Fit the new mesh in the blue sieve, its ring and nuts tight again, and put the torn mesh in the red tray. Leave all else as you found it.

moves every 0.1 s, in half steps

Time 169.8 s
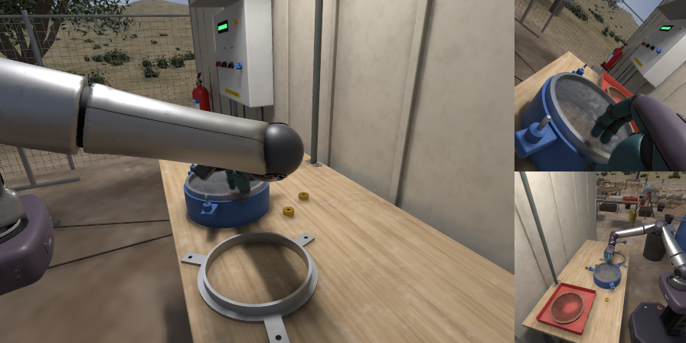C523 R488573390488592537468461586030t515524624i523569625m506570625r490540559l478539554e429508316

Rt500499501i500499501m500499501
Rt500504500m500499500r500500502l500501503
R498490502m500499500r500500502
R498476502498500498500t500503500r500500502
R498466502494500498500r500500502l500500501
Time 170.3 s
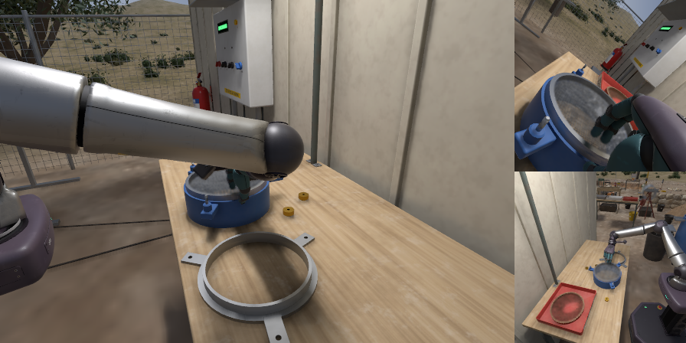C523 R488571390488592537468461586029t515525624i523568626m506569625r490541563l478540558e429508316

R496464502488500495500r500500502
R496466504480500493500r500500502
R496464504472500491500l501499501
R496466506470500491500
R496470506472500493500
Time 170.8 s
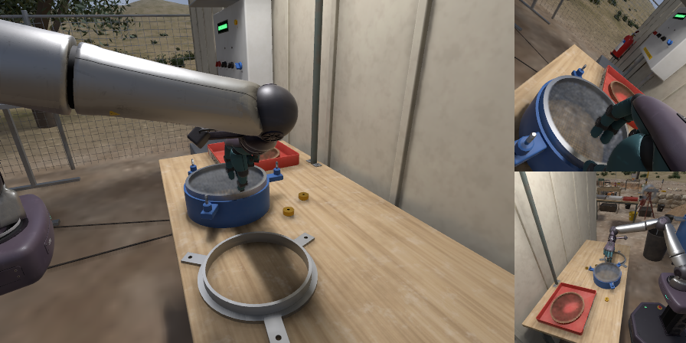C523 R488564390493597524466475591028t515525624i523568626m506569625r490540566l479539559e426499321

R496480504480500495500
R498488500
R498494500496500498500
hold
hold
